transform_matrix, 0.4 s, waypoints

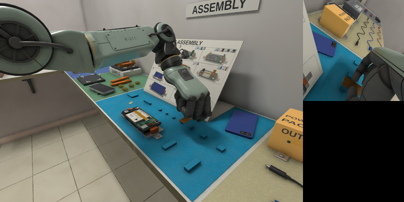R 618 84 43, 1 0 -100, 24 -97 0, 5, tips 22 37 129, 25 71 131, 8 53 82, -13 50 73. Camera 374 -263 301, 29 86 -43, 94 -34 -4
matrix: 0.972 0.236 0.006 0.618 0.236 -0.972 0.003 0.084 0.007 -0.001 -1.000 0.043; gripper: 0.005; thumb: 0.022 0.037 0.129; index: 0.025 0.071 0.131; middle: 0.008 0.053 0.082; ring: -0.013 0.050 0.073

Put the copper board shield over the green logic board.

matrix: 0.975 0.222 0.000 0.536 0.222 -0.975 -0.001 0.127 0.000 0.001 -1.000 0.045; gripper: 0.000; thumb: 0.023 0.041 0.127; index: 0.025 0.067 0.129; ring: -0.013 0.050 0.072
